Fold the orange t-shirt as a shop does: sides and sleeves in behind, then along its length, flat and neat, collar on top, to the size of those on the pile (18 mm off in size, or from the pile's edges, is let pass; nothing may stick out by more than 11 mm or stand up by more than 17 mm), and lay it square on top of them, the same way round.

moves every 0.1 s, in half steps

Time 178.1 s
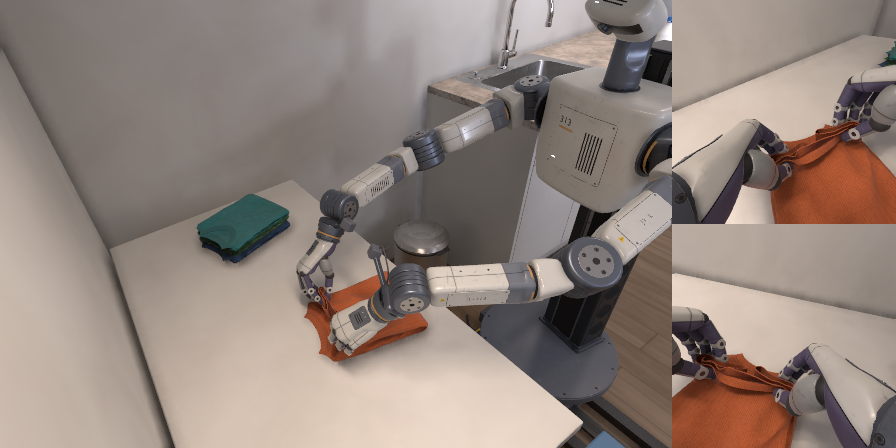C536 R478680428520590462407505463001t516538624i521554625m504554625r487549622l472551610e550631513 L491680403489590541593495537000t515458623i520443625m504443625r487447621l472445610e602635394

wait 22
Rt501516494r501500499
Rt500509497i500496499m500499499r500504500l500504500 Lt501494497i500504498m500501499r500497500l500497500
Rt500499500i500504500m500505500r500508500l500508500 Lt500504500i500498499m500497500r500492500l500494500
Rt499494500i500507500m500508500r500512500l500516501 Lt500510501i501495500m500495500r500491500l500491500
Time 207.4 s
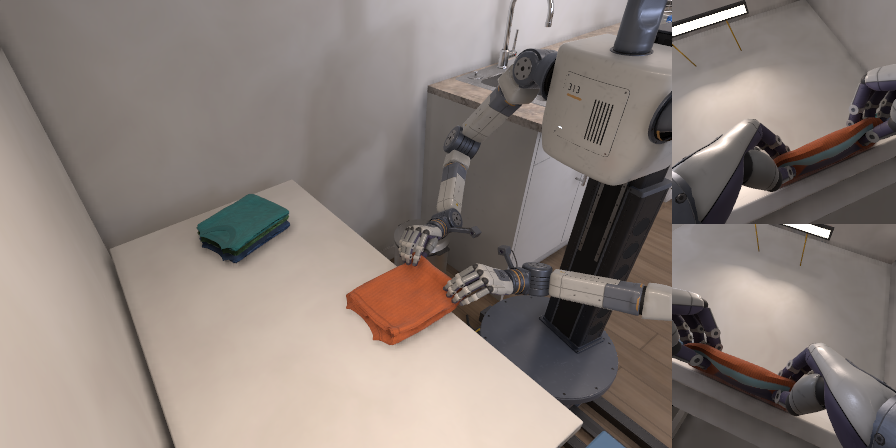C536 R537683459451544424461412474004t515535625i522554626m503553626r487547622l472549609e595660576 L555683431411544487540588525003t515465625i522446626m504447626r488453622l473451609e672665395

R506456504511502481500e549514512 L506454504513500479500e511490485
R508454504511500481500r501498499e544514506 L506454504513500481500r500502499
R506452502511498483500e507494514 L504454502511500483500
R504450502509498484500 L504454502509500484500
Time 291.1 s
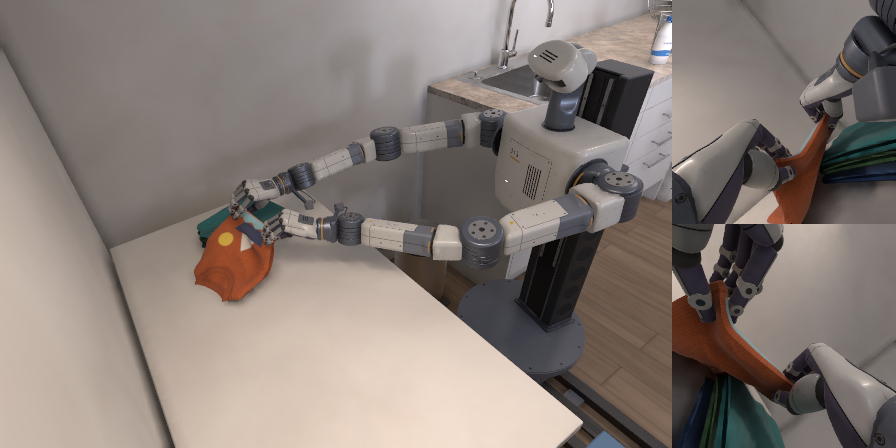C536 R416664498421558479463429440003t516534626i522552626m503552627r487547622l472549610e530652570 L442666475417556503556583498003t516466626i521447626m504447626r487452622l472451609e572656442

R507500430500490500500 L515500437500490500500e515494445 B500500478
R507498432500492500500 L513500439500492500500 B500500478
R507498434500492500500 L513500441500492500500 B500500479
R505500442500492502500 L512500447500494500500 B500500482
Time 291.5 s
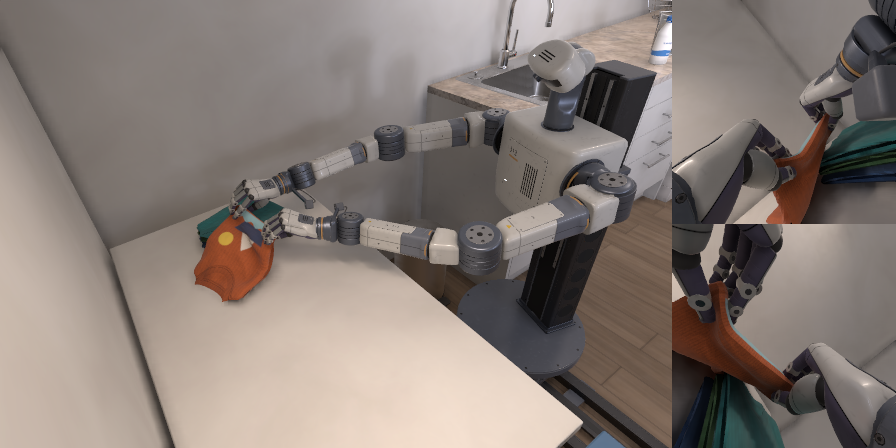C536 R416664498421558479464429440003t516534626i522552626m503552627r487547622l472549610e532650566 L442667476417556503556583498003t516466626i521447626m504447626r487452622l472451609e569656436

R504500452 L510500455500494500500 B500500485
R504500462500496500500 L508500466500496500500 B500500488
R503500474 L505500478500496500500 B500500491
R501498486500498500500 L503500486
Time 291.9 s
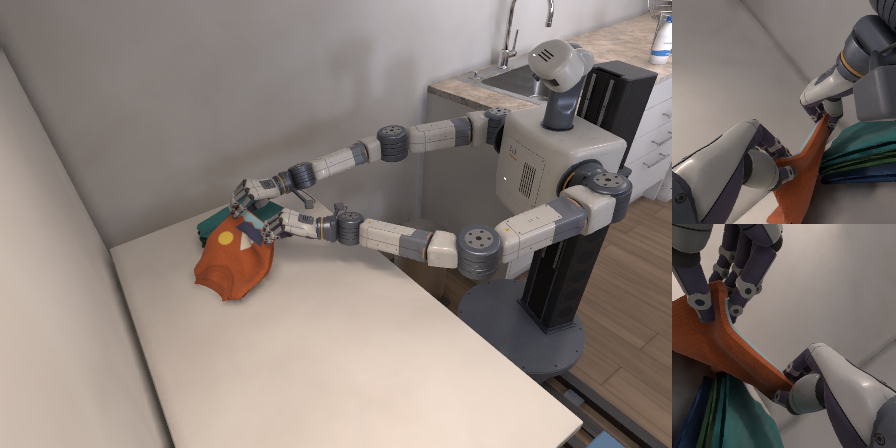C536 R416664499421558479464429440003t516534626i522552626m503552627r487547622l472549610e534649563 L442666476417556503556583498003t516466626i521447626m504447626r487452622l472451609e568657434

hold
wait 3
R500500500 L500500500
hold
R500500502 L500500502
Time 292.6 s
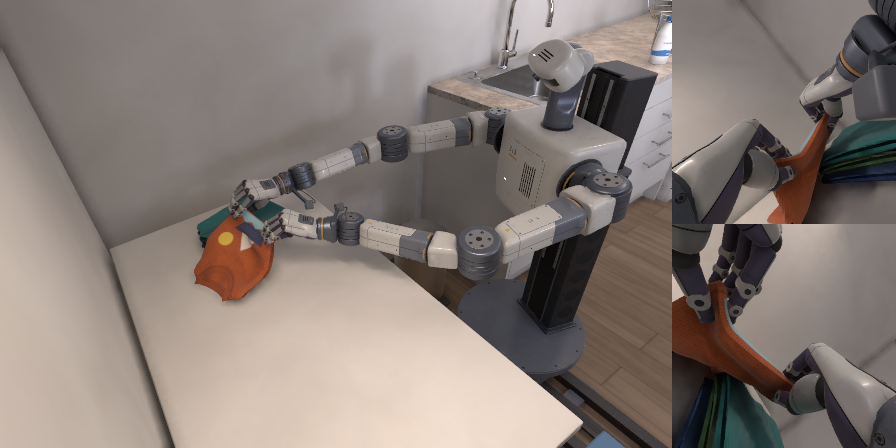C536 R416664498421558479464429440003t516534626i522552626m503552627r487547622l472549610e534649562 L442667475417556503556583498003t516466626i521447626m504447626r487452622l472451609e568657433

R498498508 L498498508
R497500512500502500500 L497498512500502500500
R497500516 L497500514
R497504520500504500500 L495502516500504500500
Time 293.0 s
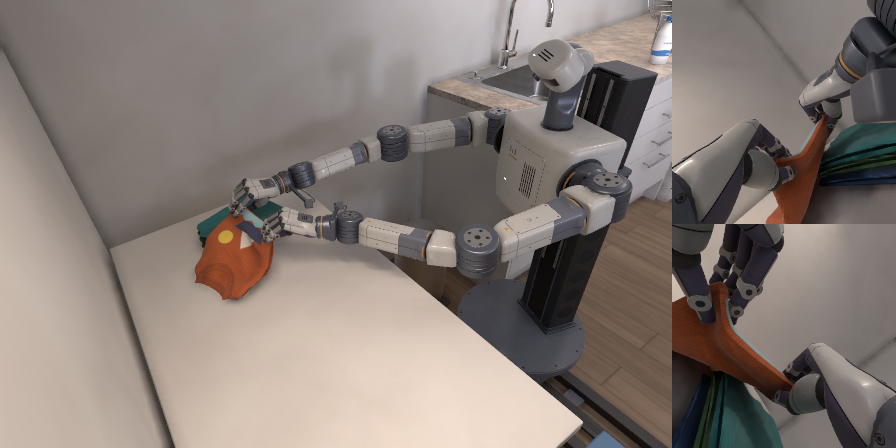C536 R416664500421558480463429440003t516534626i522552626m503552627r487547622l472549610e534649563 L441666477417556504556583498003t516466626i521447626m504447626r487452622l472451609e568657435

R495504524500504500500 L493502520
R493504526502504500500 L493502524500504500500
R493502530502506500500 L493504528500504500500
R493504532500506500500 L493504530500504500500
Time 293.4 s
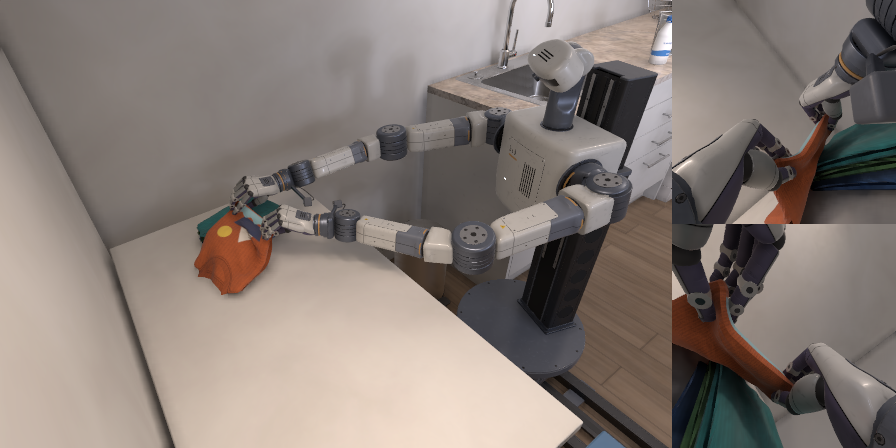C536 R415664506420558483461429441003t516534626i522552626m503552627r487547622l472549610e534650567 L440667482417556506556583496003t516466626i521447627m504447626r487452622l472451609e566657439

R493506532500506500500 L491502532500504500500
R492506536500506498500 L491502532500504500500
R494506536500506498500 L492504534500504500500
R496504536500506498500 L494504534500504500500
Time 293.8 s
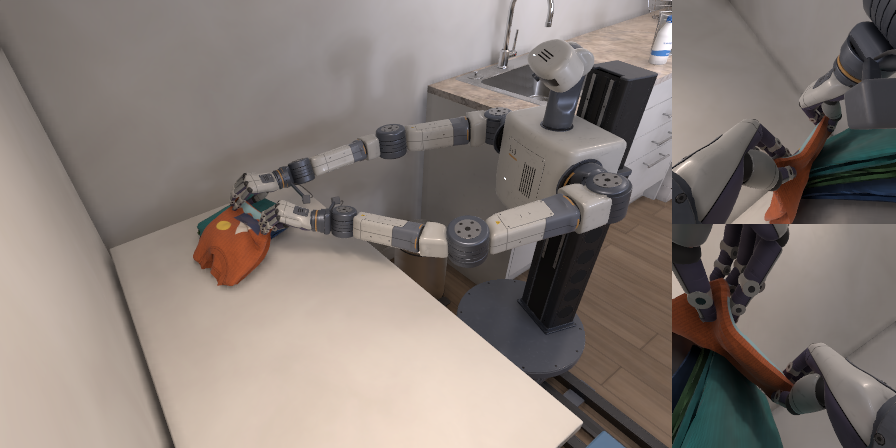C536 R413665513420558486458429443003t516534626i522552626m503552627r487547622l472549610e534651571 L438668489418556509556583494003t516466626i521447626m504447626r487452622l472451609e565658446

R496506536500506498500 L494504534
R496506534 L496504534500502500500
R496506534500504498500 L498504534e493494532
R498506534498504498500 L497504532
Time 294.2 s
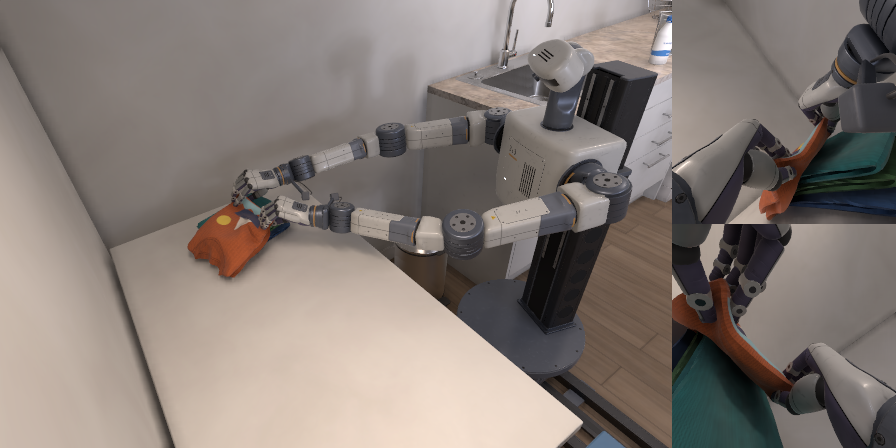C536 R412667520420560489455430445003t516534626i522552626m503552627r487547622l472549610e535651575 L437669496418556510556583493003t516466626i521447626m504447626r487452622l472451609e564658453

R499504530498504498500 L497502532
R499506532498504498500 L499502530500500498500
R499504526498502498500 L501502528
R499504526498502498500 L501502526
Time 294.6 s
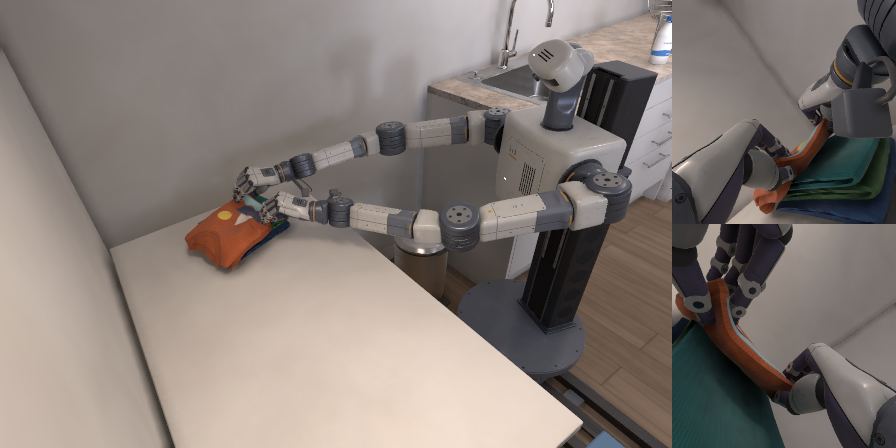C536 R412668526421560490453430447003t516534626i522552626m503552627r487547622l472549610e535652580 L437669502418557510556582493003t516466626i521447626m504447626r487452622l472451609e564657459

R499504522498502498500 L501502524
R499504522 L501502522
R501504520500502498500 L501502518500498498500
R501502514500500496500 L501502516
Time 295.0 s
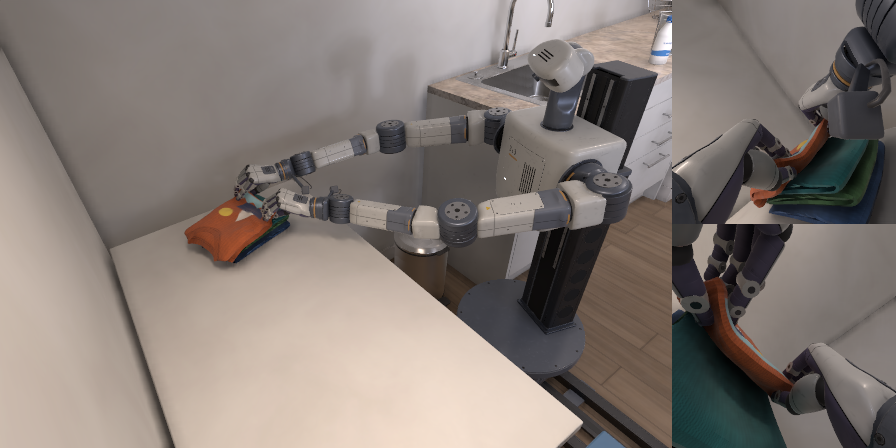C536 R412669531422561490451430448003t516534626i522552626m503552627r487547622l472549610e536652583 L437670507418557510557582494003t516466626i521447626m504447626r487452622l472451609e564657464

R501502512498500498500 L503500512
R500500510 L502500508
L500500506
hold
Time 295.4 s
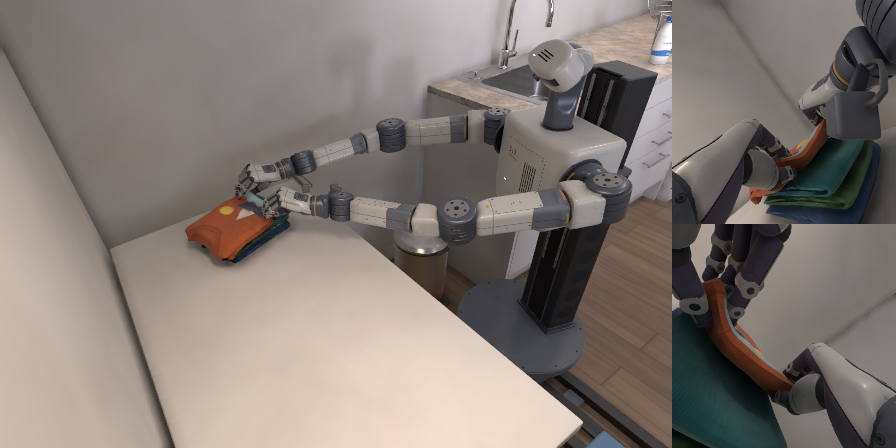C536 R412669532422562489451429449003t516534626i522552626m503552627r487547622l472549610e536652584 L437670509419557509557582494003t516466626i521447626m504447626r487452622l472451609e564657466

R500500502
hold
hold
R500500500500500498500
hold
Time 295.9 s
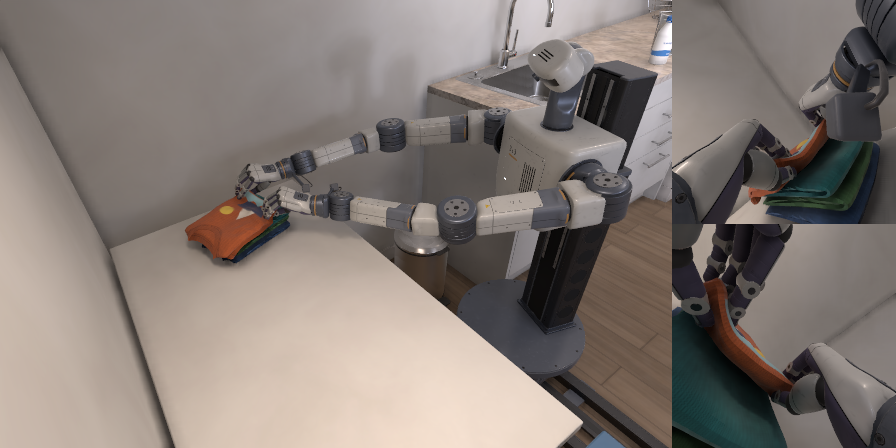C536 R412669533422562489451430449003t516534626i522552626m503552627r487547622l472549610e536651585 L437670509419557510557582494003t516466626i521447626m504447626r487452622l472451609e564657466

hold
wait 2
R500500502 L500502502
R498500504 L500502504
R498502508498502500500 L500502510
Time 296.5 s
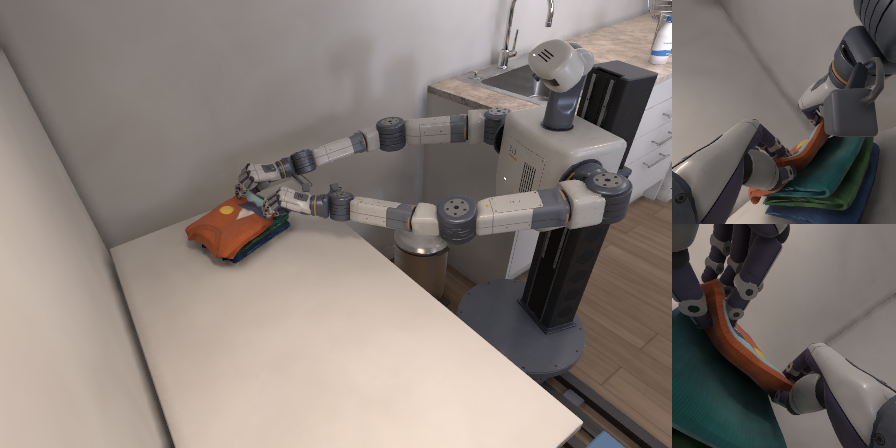C536 R412669533423562489450430449003t516534626i522552626m503552627r487547622l472549610e536651585 L437670509419557509557582494003t516466626i521447626m504447626r487452622l472451609e564657466

R499504512496502498500 L499500512500500498500
R499504516496502498500 L499502516
R497502518496502498500 L499502518498498496500
R499504518496502496500 L501504520
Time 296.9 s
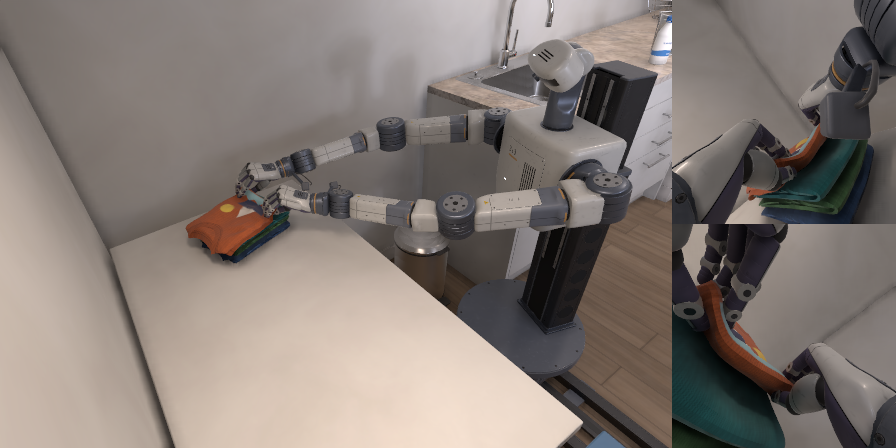C536 R412670536423563489449429452003t516534626i522552626m503552627r487547622l472549610e536652586 L437670512419559509558581494003t516466626i521447626m504447626r487452622l472451609e564656471

R499504518494502496500 L501502520500498496500
R501504518492502494500 L503502518500498496500
R503506516492502494500 L505502518500498494500
R505504516494500494500 L507504516500498494500
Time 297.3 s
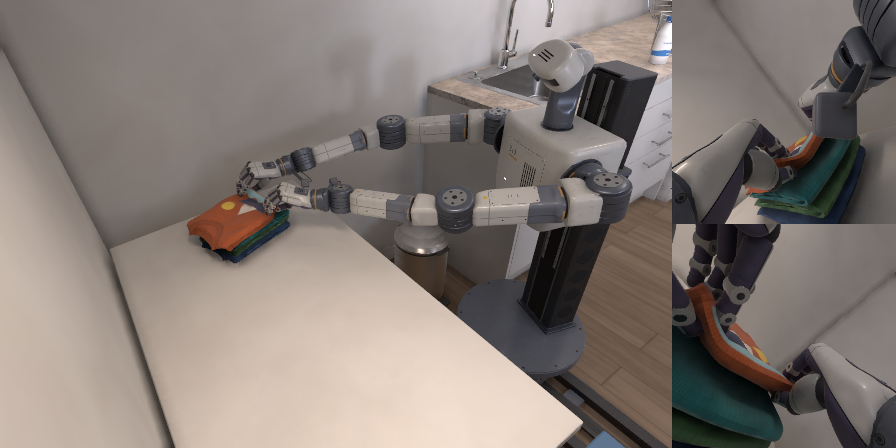C536 R412670539425565486446428456003t516534626i522552626m503552627r487547622l472549610e536651588 L437671516421561507561579494004t516466626i521447626m504447626r487452622l472451609e565655475

R507506512494500494500 L509504516500498494500
R506504510494502494500 L509504514500498496500e496492498
R504506508494502494500 L506504510500498496500e498490496
R502506506t501519494i499488495m501494497 L504504508
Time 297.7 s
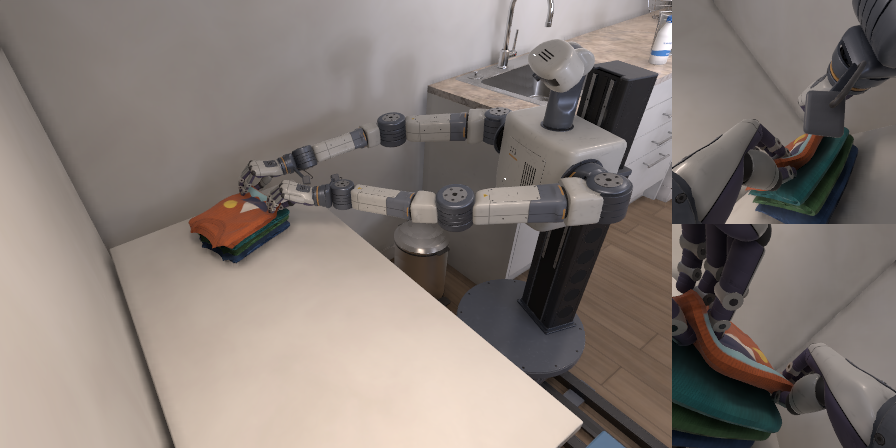C536 R414671541428567484443429460003t516534626i522552626m503552627r487547622l472549610e537650591 L439671518423563506563577495004t516466626i521447627m504447626r487452622l472451609e565654475

R502504504498500498500t500517495i499489496 L502504506500498498500
Rt501519494i498487495
Rt501520493m501493496 L500502502
Rt501522492i497486494
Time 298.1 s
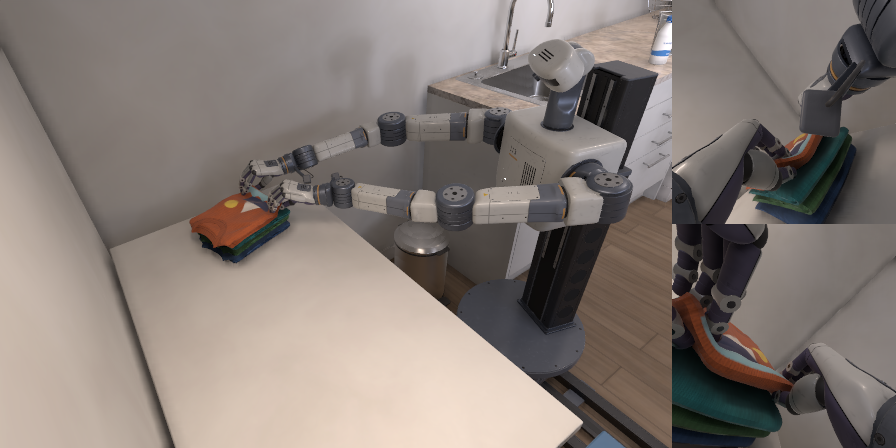C536 R414671541428567483442429460004t516534626i522553626m503552627r487547622l472549610e537650592 L440671519423564505564577496004t516466626i521447627m504447626r487452622l472451609e565654475

Rt501524491i498485494m502492496
hold
Ri499484494
Rm500492496
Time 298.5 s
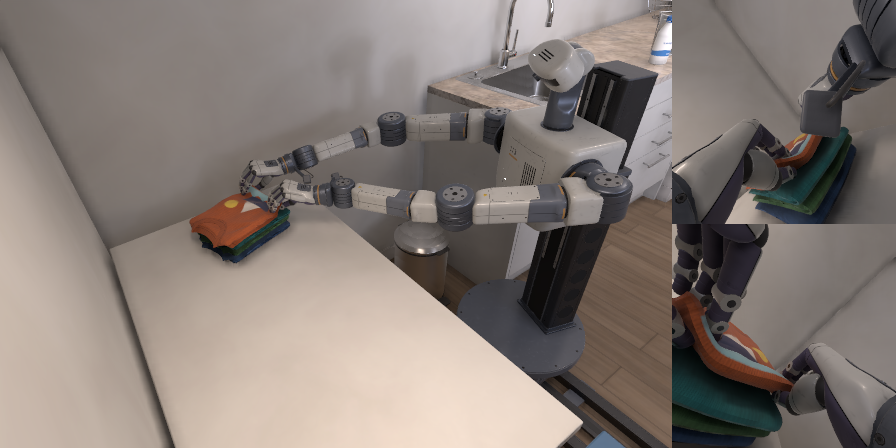C536 R414671542428567483442429460003t516534626i522553626m505552627r487547622l472549610e537650592 L440671519423564505564577496004t516466626i521447627m504447626r487452622l472451609e565654475

hold
hold
hold
R498502502t502522493i500487495m501494497r500501500l500501500 L500500500t501478492i499513495m500505497r500500499l500499500
R498500502t501514496i501494498m501498498r500505500l499505500 L500498500t500486495i500506497m500501498r500496500l500495500
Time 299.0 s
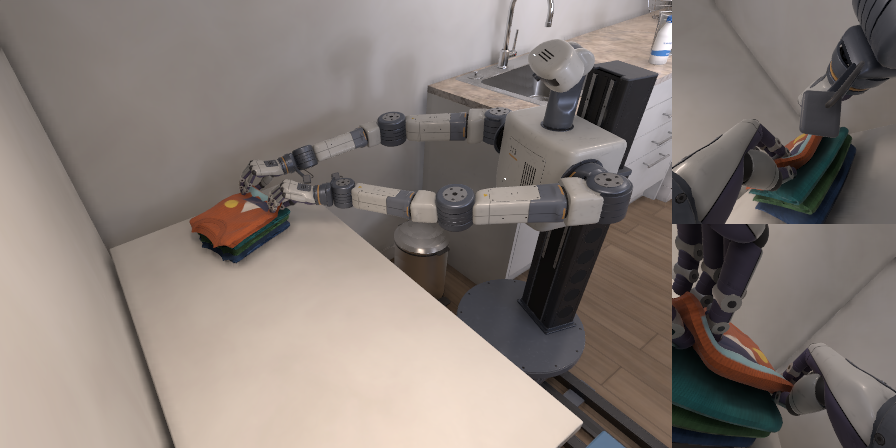C536 R414671541428567483442429460004t515533626i521552626m504552626r487547622l472550609e537650592 L440671519423564505564577496004t516465626i521446627m504447626r487451622l472450609e565654475

R498498502t500503498i501506500m501507499r500510500l499511501 L498496500t499498498i500495499m500493499r500492500l500492500
R498498500m500505499r500511501l500508500 Lt499499499i500496499m500495500r501492500l500490500
R498496500t499496498i499510498m500511499r500513500l502509500 L498496500t499506499i499490498m500490499r501487500l500490500
R500494498t499498499i499508498m500506499r500506499l501505499 L500494500i500493499m500493500r500492500
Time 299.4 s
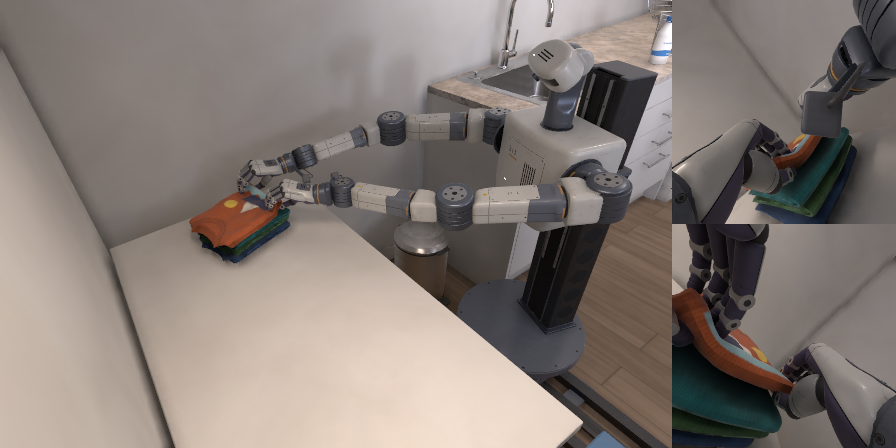C536 R414671542428568483442429460013t515533624i521560625m504561625r487561622l473561610e537649591 L439671519423564505564577496014t515468624i521438625m504438625r488439622l472439609e564654475

R502494498t499491499i499513497m500508499r500508499l500509499 L500494500t499510499i500490499m500493500r500491500l500492500
R502496498t500494500i500507500m500505500r500506500l500507500 L500494500t500506500i500495500m500496500r500494500l500492500
R504496498t500494500i501505501m500505500r500507500l500508500 L504496500t500504500i500497500m500496500r500495500l500493500
R506496500t500495501i501503502m500505501r500506500l500507500 L508496500t501504501i500497501m500495500r500495500l500493500
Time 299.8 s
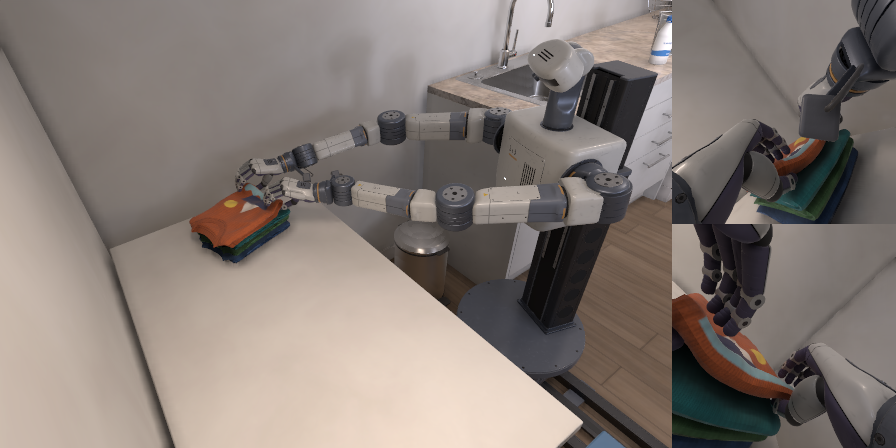C536 R414670541428568483442429460028t515526624i521569625m504568625r487569622l473570609e537648592 L440669519423564505564577496028t515475624i521431625m504432625r488431622l472430609e564653474

R512496501 L512496497
R514496501t500495500i500504500m500505500r500505500l500506500 L514496497t500505500i500495500m500495500r500495500l500495500
R518496501t501495500l500504500 L516496497
R518496501t501493500i500504500m500505500r500504500l500505500 L518496499t500505500i500496500m500496500r500496500l500496500
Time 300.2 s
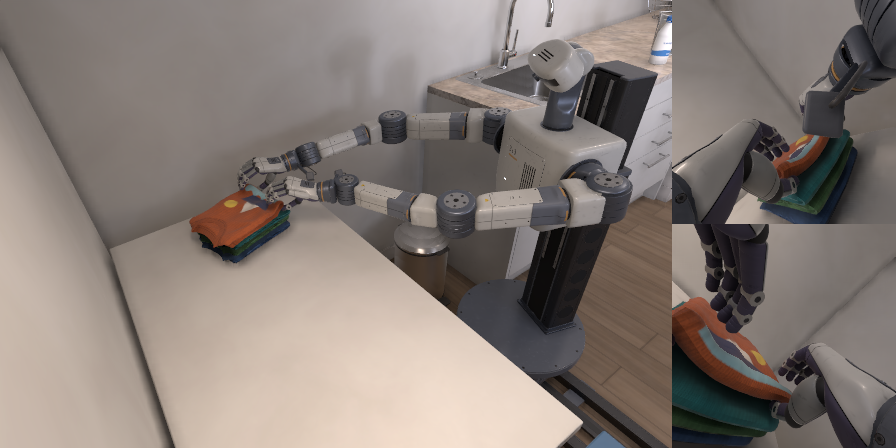C536 R417669542428567483442429460038t515520624i521574625m504574625r487574622l472576609e538650596 L443669519423564505564577496038t515480624i521426625m504426625r487426622l472424609e564654468

R522496503i500503500r500503500 L522496499t500504500i500497500m500497500r500496500l500497500
R524496505t500494500i500505500m500505500r500505500l500505500 L524496499t500505500i500495500m500495500r500495500l500495500
R526496505t500495500l500503500 L528496497
R528496505t500495500i500505500m500505500r500505500l500505500 L528494497t500505500i500495500m500495500r500495500l500495500e500496462
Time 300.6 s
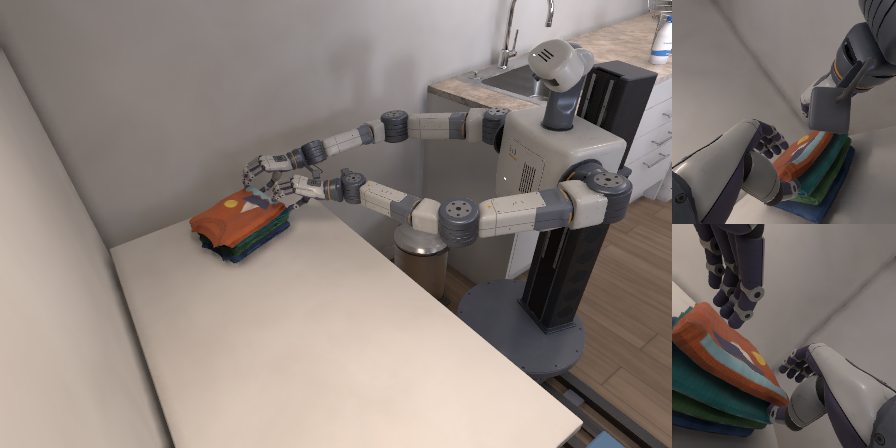C536 R422668543428568483442429460049t515514624i521579625m504579625r487579622l472581609e541652602 L448668518423564505564577496048t515484624i521421625m504421625r487421622l472419609e563655460

R530494505t500497500l500503500 L530492497e500490462
R528490505t500497500i500504500m500504500r500504500l500504500 L530490497500500498500t500505500i500496500m500496500r500496500l501496500e500492466
R524490507500500496500t500498500 L528490493500498494500i500497500
R522490507500502492500t500496500i500504500m500504500r500504500l501501500 L526486489502496492500t500504500i500496500m500496500r500496500l500496500
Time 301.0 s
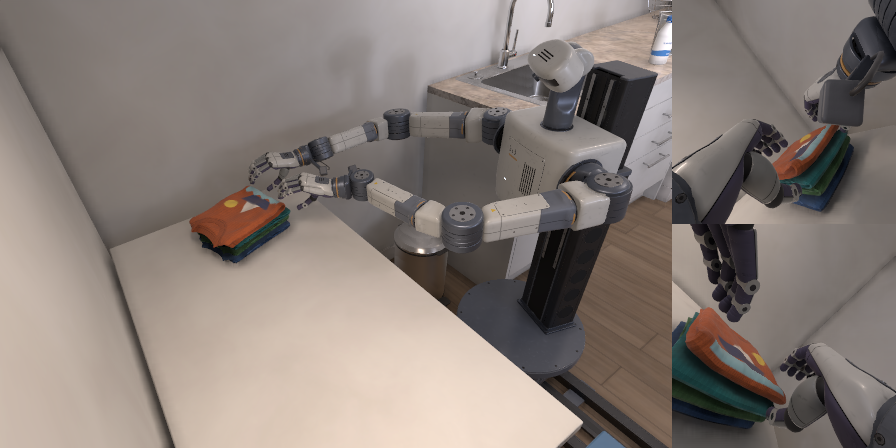C536 R428666544429569484441430460057t515511624i521583625m504583625r487583622l472586609e544653608 L454666517425566505566575496057t515489624i521417625m504417625r487417622l473414609e563653453

R520488509500502490500l501502500 L525482483502494490500
R522488509500502490500t500496500i500504500m500504500r500504500l500504500 L525480477501492488500t500504500i500496500m500496500r500496500l500497499
R524486509499504488500t500497500 L523478473499492488500
R524484509499504488500t500496500i500504500m500504500r500504500l500502500e509464520 L519478469499492486500t500505500i500496500m500496500r500496500l500497499
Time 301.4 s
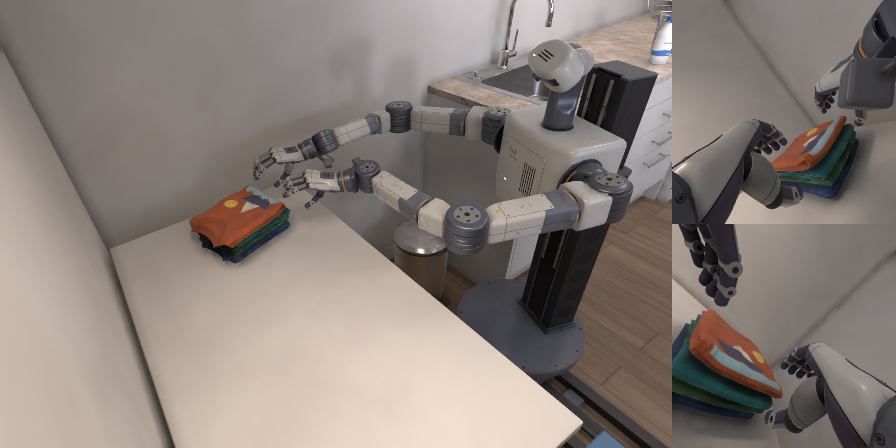C536 R433664546434574485435434462065t515507624i521587625m504587625r487587622l472590609e546648612 L460662512430571501571570500065t515493624i521413625m504413625r487413622l472411609e564650448

R522480509499504488500l500502499 L516476465501492486500
R522480509499504488500t500496500i500504500m500504500r501504500l500504499 L516474461501492486500t500504500i500496500m500496500r500496500l500497500e501470476
R524478509499504486500 L514476461501492486500l500498499e503472476
R524476509499504486500t500496500i500504500m500504500r500504500l500506498 L512476459501492484500t500504500i500496500m500496500r500496500l500497499
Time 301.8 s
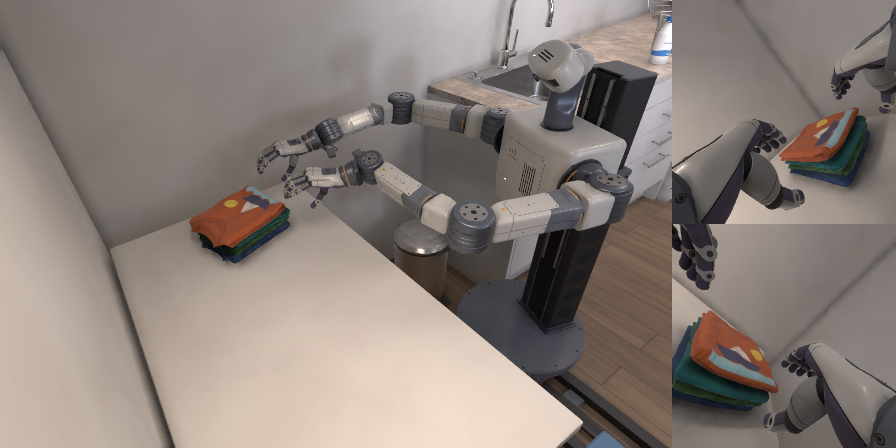C536 R438660548441579486428440465074t515503624i521591625m504591625r488592622l472593608e548641615 L463657504438578498578562506074t515497624i521409625m504409625r487408622l473409608e565645442

R522474507499504486500l500503499 L510476457501490484500
R520474507499504486500t500496500i500504500m500504500r500504500l500503499 L508474456501490486500t500504500i500496500m500496500r500496499l500494498
R520472507499504486500t500497500 L506476456501490486500
R520470507499504488500t500496500i500504500m500504500r500504500l500503499 L506476454501490484500t500504500i500496500m500496500r500496500l500496498
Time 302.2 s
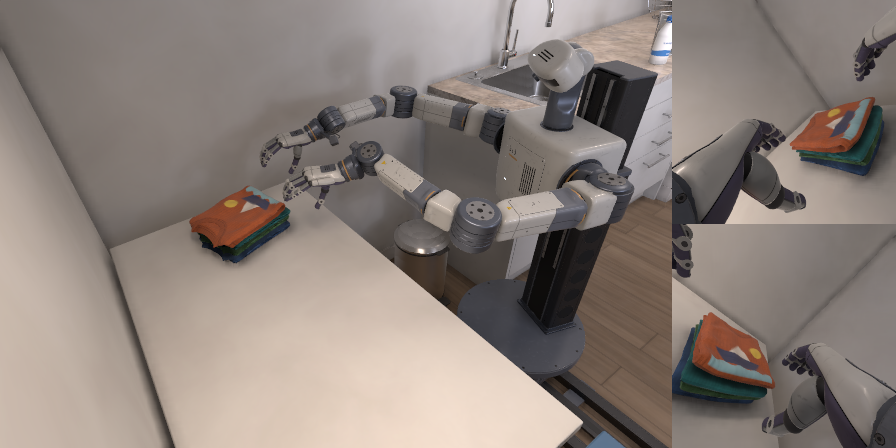C536 R443654549448585488422447467082t515498624i522596625m504596625r488596622l472596606e549636617 L465652495447584495584554512082t514502624i521404625m504405625r487404621l473405607e566641438

R520470507499504488500 L504476456501492484500e504470490
R518470507499504486500t500496500i499504500m500504500r500504500l500503498 L504478456501492486500t501504500i500496500m500496500r500496500l499495498e504470490
R516470505499504486500 L502478456501490486500
R516470503499502488500t500496500i500503500m500504500r500504500l500504498 L502478456501490486500t500504500i500497500m500496500r500496500l499495498
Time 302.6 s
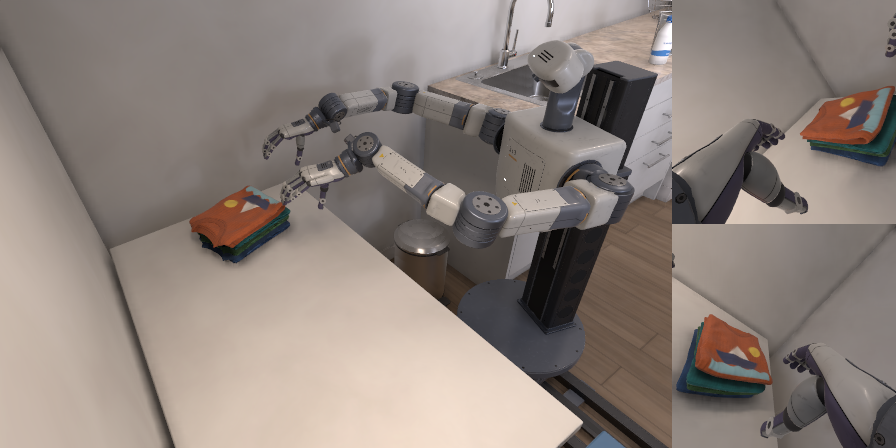C536 R447648551456589489416455470091t515494624i521600625m504600625r488600622l472599605e550632617 L466648486456590493588544518091t515506624i521400625m504401625r487400622l472401605e567635436

R516472503499502488500i500502500l500503499 L500478458501492486500
R514472505499504488500t500497499i500503499m500504500r500504500l500503499 L500480460501492486500t500503499i500497499m500496500r500496500l500497498
R512472503501504488500 L500482462501492488500
R510476504502504490500t501496499i500504499m500504500r500504500l500502499 L498482464501492488500t500503499i500496499m500496500r500496500l500497498
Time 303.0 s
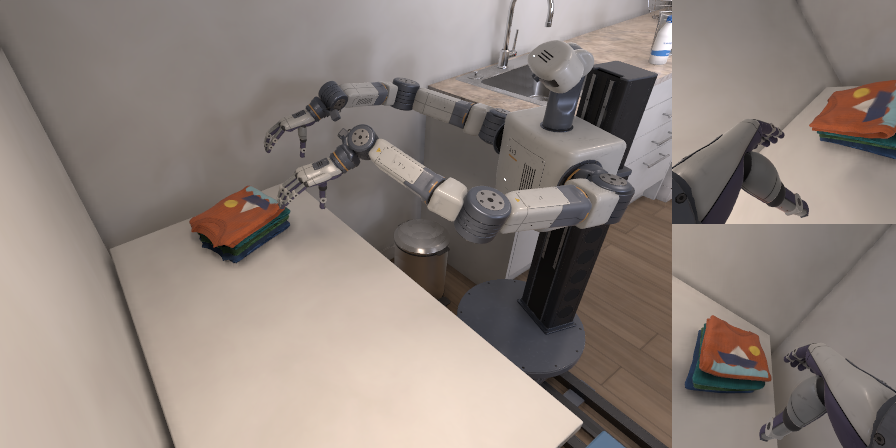C536 R450643552463592490412462471096t515490624i521603625m504604625r487604622l472602603e550629617 L467644478465593492590536524096t515510624i521397625m503396625r487395622l472397603e567632436

R510476504500504490500e500478494 L498484464499494488500l500499499
R510480504500502492500 L499486470500494490500l501500500
R506486502500502494500 L499490482t500501500l501501501
R502496500 L500498494
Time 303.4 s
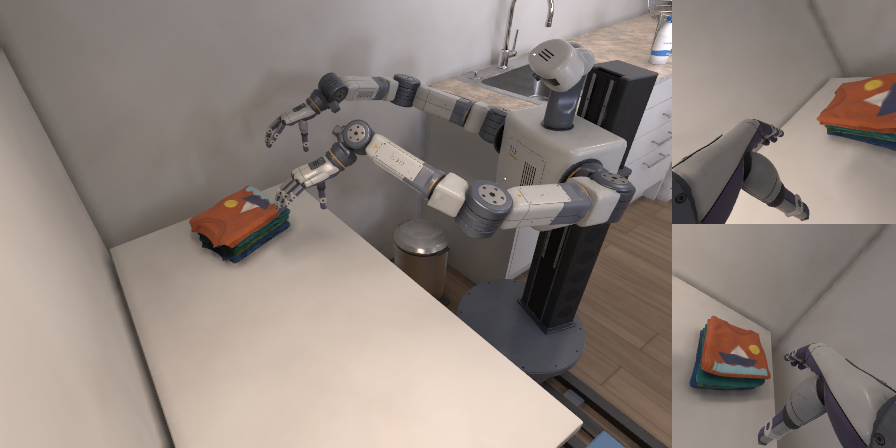C536 R452639552468594490410466473096t516487623i521606624m504606625r487607622l472604602e550625616 L467641472471595491591530527096t515512623i521394624m503394625r487393622l472397603e568629436

Ll500499500
hold
hold
hold
L500500500
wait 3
Rt503502501i500501499
Rt529520502i501506497m500507499r500502499
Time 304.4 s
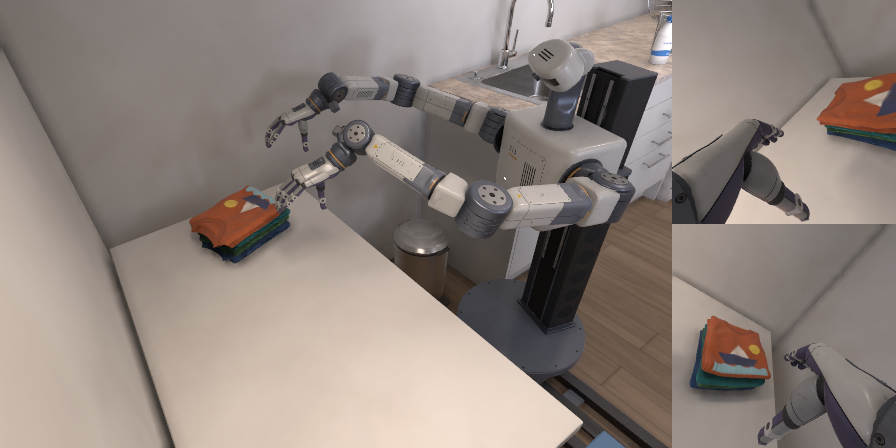C536 R452639552468594490410466473096t516488623i521606624m504606625r487607622l472604602e550625615 L467642472471595491591531527096t515512623i521394624m503394625r487393622l472397603e568629436

Rt554550492i503523487m501518496r499512496l498504498
Rt555578472i505532479m501532489r497525487l494510493
Rt522589455i505530478m501537480r496527484l490515487
Rt489570459i503520482m500524485r496525481l490515485
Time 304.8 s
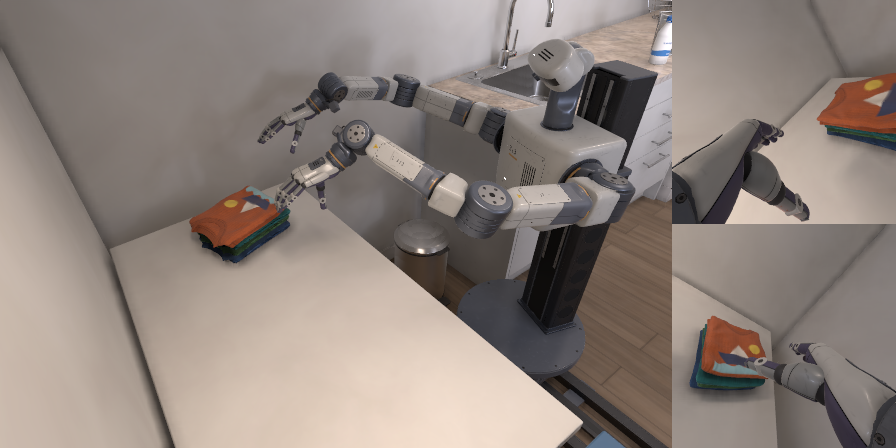C536 R452639552468594490410466473057t581563598i525632609m504639615r485630611l466613596e550625615 L467642472471595491591531527096t515512623i521394624m503394625r487393622l472397603e568629436

Rt478539477m500511491l493511488
Rt483516491m500506494r499507492l497506493
Rt492506497i501505495
Ri501503496r500501499l500501499 Lt504498501i500498499
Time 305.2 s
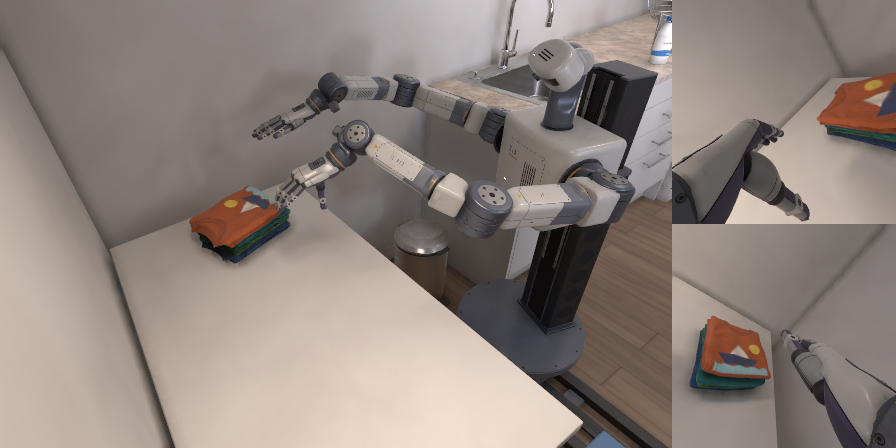C536 R452639552468594490410466473029t558603575i526641600m504653603r482644598l460623586e550625615 L467642472471595491591531527096t515512623i521394624m503394625r487393622l472397603e568629436

Rt498501500i500503496 Lt531479502i501494497m501492499r500498499
Lt555449491i503477487m501482496r499488496l497496497
Ri500500499 Lt555422471i504468480m501468488r497475487l494491494
Lt521411454i504469477m500463480r496473484l490484487
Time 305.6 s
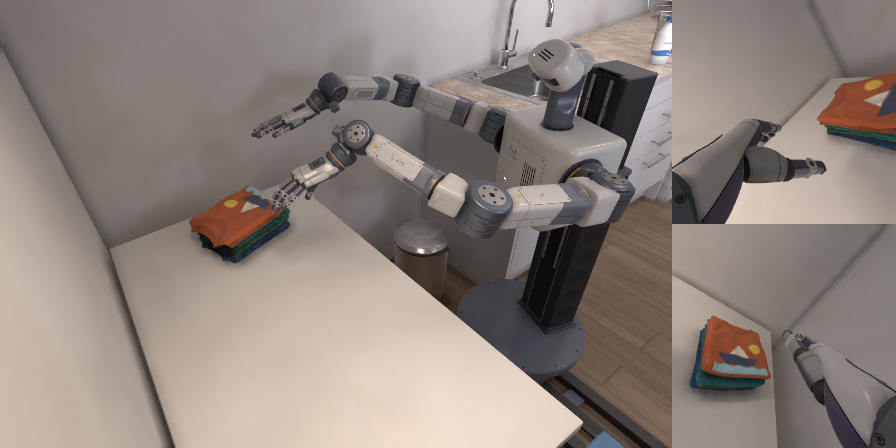C536 R452639552468594490410466473030t556604575i526644597m504653602r482645597l460623585e550625615 L467642472471595491591531527076t570467615i524376615m504375621r486380617l470395602e568629436

Lt486430459i503483485m500478487r496476481l491484486
Rt501500500 Lm500489491r498486488
Li500498498m500494494r499492492l497495494
Ll498498497
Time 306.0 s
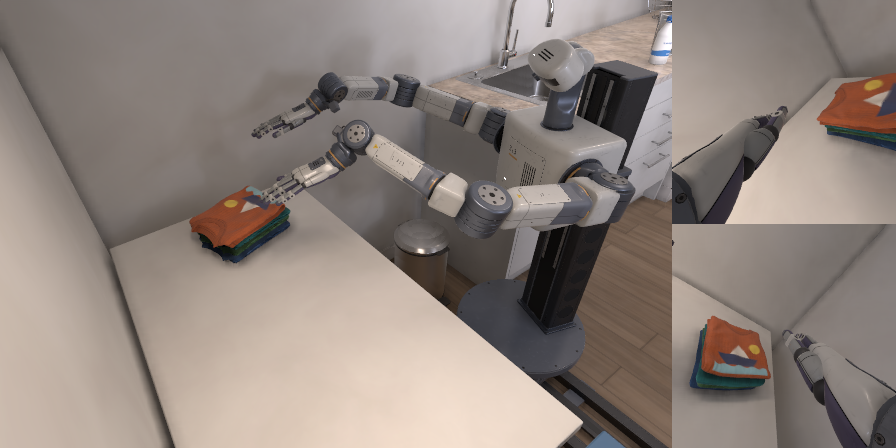C536 R452639552468594490410466473030t557603575i527643597m504653602r482645598l460623585e550625615 L467642472471595491591531527027t558398575i526362603m504350605r482356598l461379588e568629436

R498504500500498500500 L500502504t498498499i500495494l499498497
R494510498t498501500 L499506514500502500500t499499500i501496495l499497497
R490518498500496502500 L497510526
R488522499498496502500 L498514534500504502500
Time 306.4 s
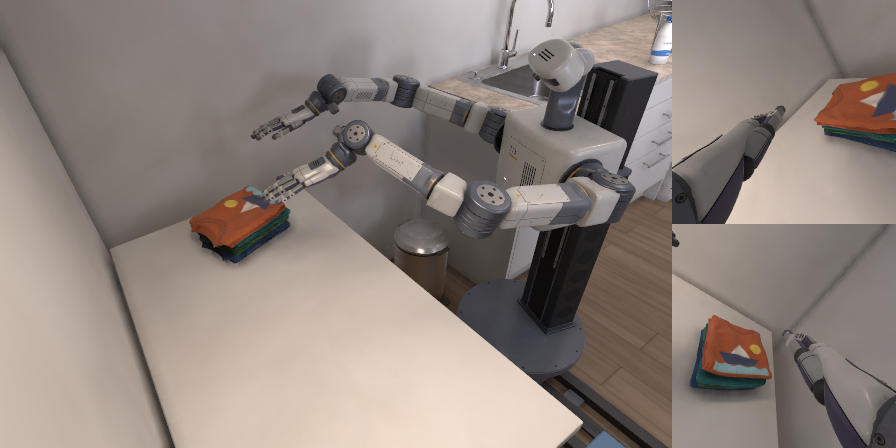C536 R451641552468594490410466472029t556604575i527643597m504653602r482645598l460623585e549626615 L467643475471595491592531526028t556396575i526359601m504347602r482355597l460378587e567629438

R486526501498494502500t501500500 L498516538500504504500t501500500l500498497
R486528497498494502500 L496518544500506504500i500497496
R484534497500492502500 L496520548500506504500t499500500l500500499
R484536497498492504500t499500500 L496524550
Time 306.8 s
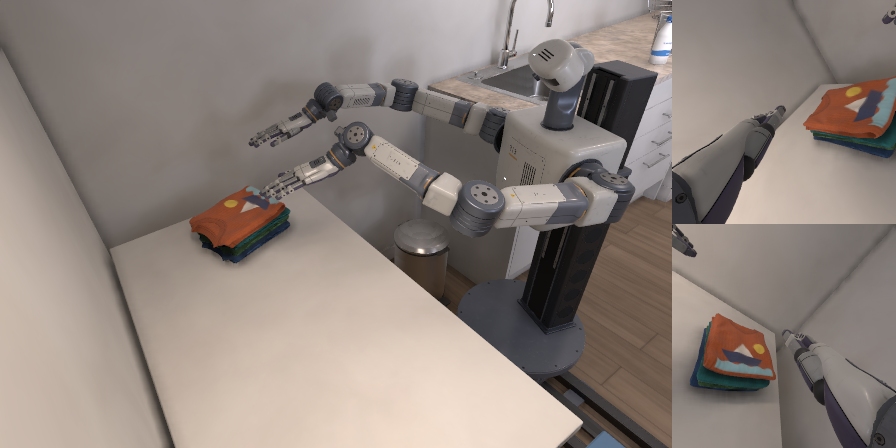C536 R448647551467593487412464468030t557603574i527643597m504653602r482645598l460623585e549630615 L466646484468594493592533523028t556396574i526359601m504347602r482355597l460377584e566632441

R484538497498492504500t498501500 L494526554498506504500e495506526
R484540499498492502500 L495528556498506504500e495494530
R482542497500492502500t500501500e496516496 L495530556500508504500e497488528
R482544497498492502500t500500499 L495534556500508504500e497490528
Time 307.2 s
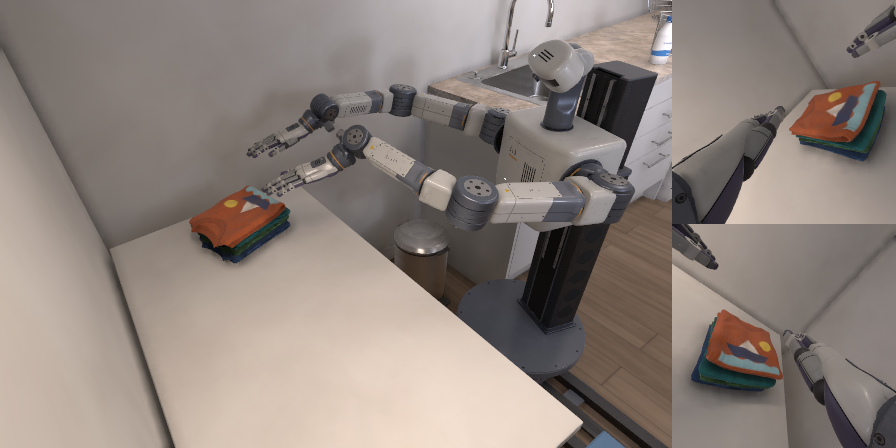C536 R444655551466593485415463463029t556604574i527643597m504653602r482645598l460623585e548634614 L465652495465594493592535519028t555396575i526359601m504347602r482355597l460377585e565631447

R484544497498492504500t501500500 L493536556500508504500e495498532
R484548499498490504500 L493538558500506504500
R484548499498490504500 L493542556500506504500
R486546499498492502500 L492546552498506504500
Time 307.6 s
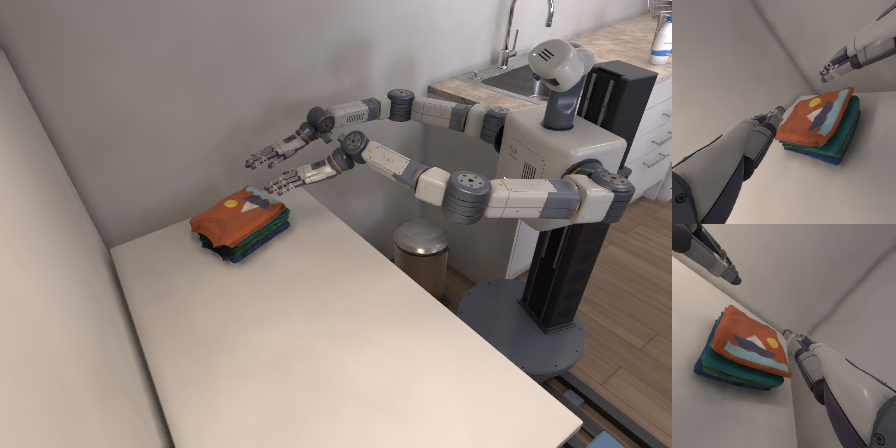C536 R441665550465592481419460458030t557603574i527643596m504653602r482645598l460623585e546638613 L463660507462593495591538514028t555396575i526359601m504347602r482355597l460377585e563633455

R488546497500492502500 L492548548498508504500
R488544497500492504500t498501500 L492548546500508504500
R488544497498492504500 L492548538500506504500
R490542496498492502500 L492550536500506504500
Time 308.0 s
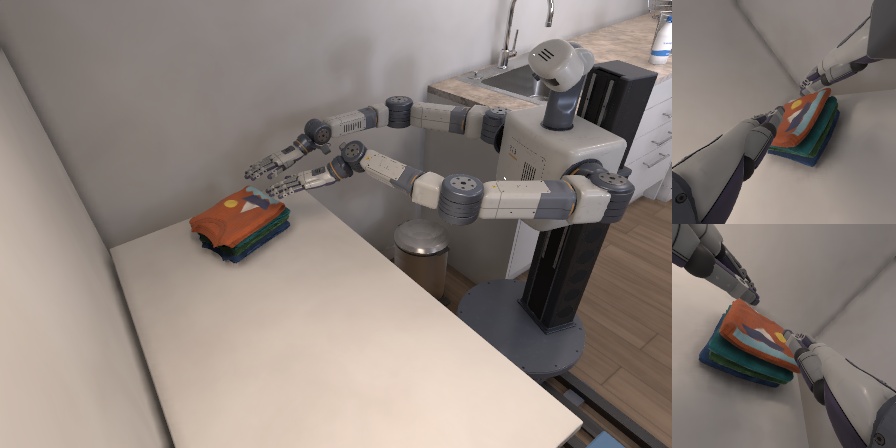C536 R438674549464591478422458454029t556604574i527643596m504653602r482645598l460623585e545644612 L461670517460591496591540509028t555396575i526359600m504347602r482355597l460377585e563639462

R490542498498492502500t501500500 L491550530500506504500
R492538498498492502500 L493548524500506504500
R492536498498492502500 L493546518500506504500
R494530498500494502500t499500500 L493544514500504504500
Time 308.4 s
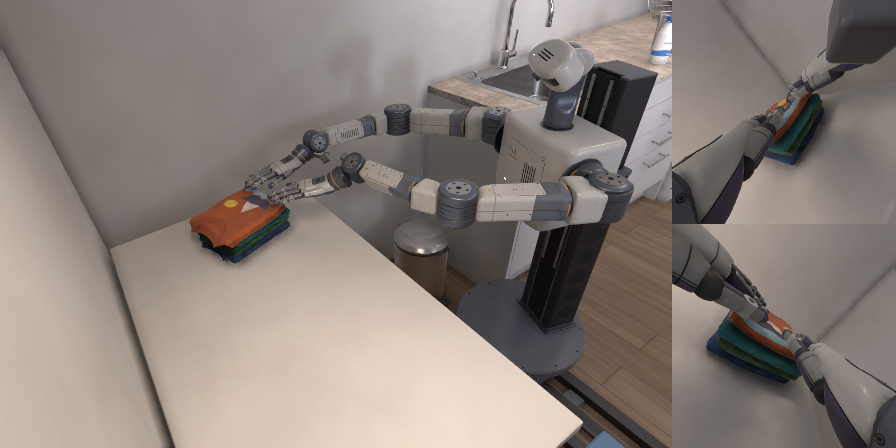C536 R436682549464590475425456450030t557604574i527643596m504653602r482645598l460623585e544650610 L459679522457590498590543505028t555396575i526359600m504347602r482355597l460377585e563645467

R494528498500496502500 L494538508500504502500
R496524500500496502500t499500500 L496532506500504502500
R498516500 L496524504
hold
